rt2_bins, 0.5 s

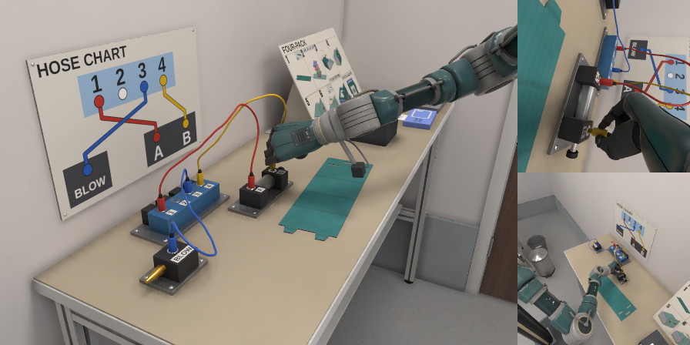R 563 -279 73, 56 -55 -61, 72 70 3, 1, tips 13 36 124, 16 58 126, 7 45 63, -10 43 56, -22 42 51. Base. Camera 329 630 488, 26 -87 -43, -96 -28 0

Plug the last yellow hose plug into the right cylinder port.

0 127 127 123 139 118 128 254 128 128 128 128 128 128 128 128 128 128 128 128 128 128 128 128 128 128
